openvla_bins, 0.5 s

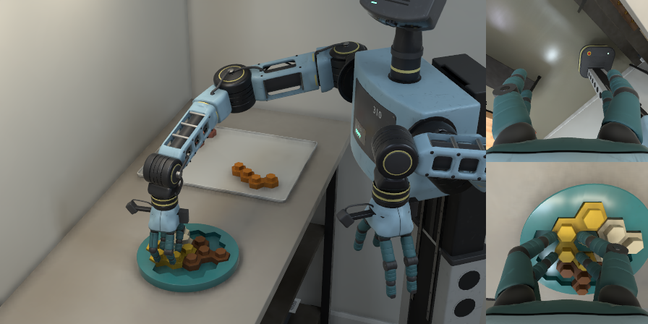R -174 208 1871, 0 86 51, 22 -50 84, 27, tips 18 -21 131, 19 22 131, -19 22 131, -19 -23 131. L 240 174 1378, 2 86 51, -29 -49 82, 112, tips 19 66 131, 19 -66 131, -19 -66 131, -19 66 131. Base. Camera 1174, -1 -86 -51

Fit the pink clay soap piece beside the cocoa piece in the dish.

129 95 131 128 122 124 62 128 127 128 128 128 128 128 128 128 128 128 128 128 128 128 128 128 128 255 128 128 128 128 128 128 128 128 128 128 128 128 128 128 128
